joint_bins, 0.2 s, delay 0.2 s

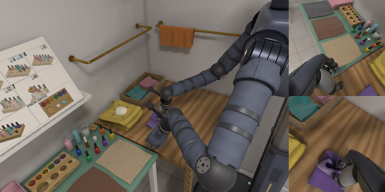R joints 30 -2 -55 63 5 -88 147, 509 5 41, 23 38 -89, -1 -92 -39, 0, tips 16 35 124, 23 49 125, 5 51 124, -13 54 122, -29 56 110. L joints 11 58 -50 120 18 -63 152, 436 238 152, 41 -59 -69, -28 -80 52, 31, tips 15 -24 124, 21 -69 125, 4 -70 125, -13 -70 121, -28 -72 109. Torso joints 888. Base. Camera 99 824 858, 43 -70 -58, -88 -47 -8

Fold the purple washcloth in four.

132 128 122 127 133 128 132 114 128 129 128 127 130 127 128 131 128 129 135 127 128 128 128 128 128 128 128 128 128 128 81 128 128 128 128 128 128 128 128 128 128 128 128 128 128 128 128 128 128 128
